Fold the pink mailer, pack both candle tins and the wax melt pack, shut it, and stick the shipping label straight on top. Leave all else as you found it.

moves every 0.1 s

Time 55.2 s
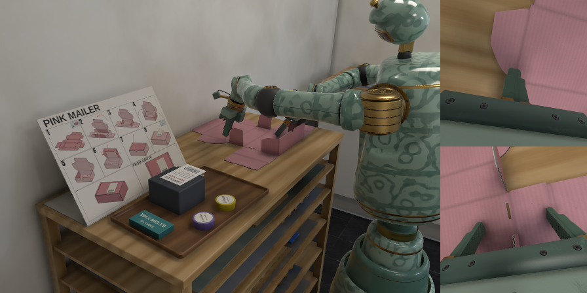C523 R570646644454583531557500582110e655589667 L508644617475595516556501583000e541581539

L505498498
L506486496
L506485495
L508484495
L511485493e493486490
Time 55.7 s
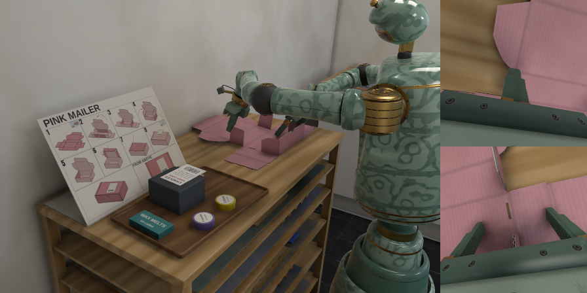C523 R570646644454583531556500583110e655589667 L512635614474595518556500583000e537578534

L514486491
L516487490
R501513500 L518489489
L520492487499500498500
L521496486498500497500
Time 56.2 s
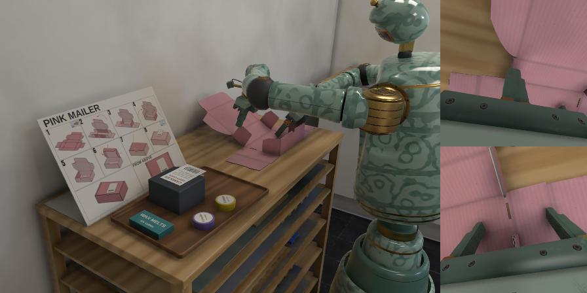C523 R570646644454583530555500583110e655589667 L520629609474595518556500583000e533572527

L521500486496500496500
L522505486495500494500
L522509486495500492500
L520514486494500491500
L518518488494499492500
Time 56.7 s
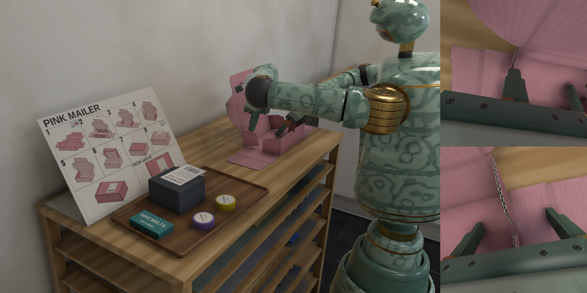C523 R570646644454583531555500583110e655589667 L533630600485598511556500583000e531570523

L511515493496499495500
L503510498498500497500
hold
hold
L497492501
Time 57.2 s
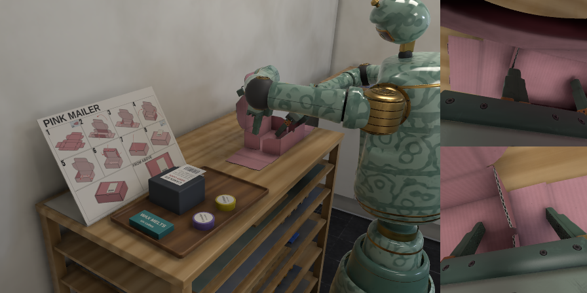C523 R570646644454583531555500583110e655589667 L536632598488599508556500583000e531571523

L496479502
L488475509501500502500
L477479516502500504500
L465489524504500505500
L456498530505499507500
